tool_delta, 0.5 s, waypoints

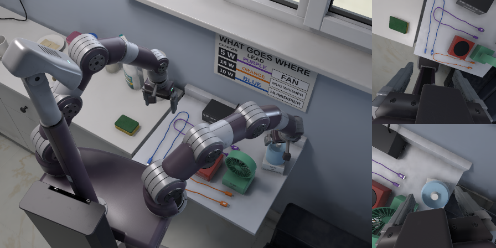R 330 1406 953, -3 93 38, 100 -1 9, 94. L -121 1233 1000, 0 100 0, 92 0 -38, 94. Base. Camera 1575, -2 80 59, 100 2 0

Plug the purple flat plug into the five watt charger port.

R511499494499499507460 L506491503500500500500 B500500500
